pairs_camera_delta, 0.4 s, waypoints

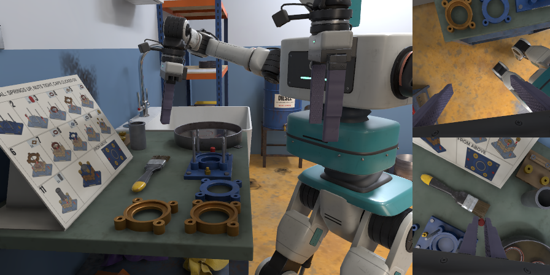R -122 -56 945, -15 96 23, -24 -26 93, 14. L 219 -23 599, 2 96 26, 15 -26 95, 128. Base. Camera 331, -2 -96 -27

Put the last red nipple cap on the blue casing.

R: position x=+95 y=+20 z=-109 rotation rx=-0.3 ry=+0.0 rz=-0.4 grip=-14 | L: position x=+0 y=+0 z=+0 rotation rx=+0.1 ry=+0.0 rz=+0.1 | base forward=+0 left=+0 turn_left=+0.0
